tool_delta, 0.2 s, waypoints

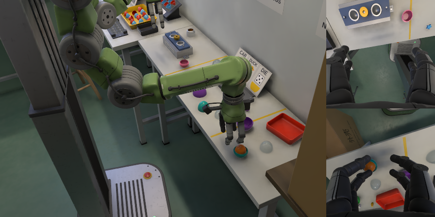R 148 774 739, 0 100 0, -11 0 99, 39, tips 18 -27 147, 18 28 146, -18 28 147, -18 -28 147. L -95 637 1347, 0 100 0, 18 0 -98, 126, tips 18 74 147, 18 -74 147, -18 -74 147, -18 74 147. Camera 843, -6 65 75, 100 10 0

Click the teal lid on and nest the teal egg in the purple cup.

R510548499500500502501t500500500i500499500m500500500r500500500 L500500500
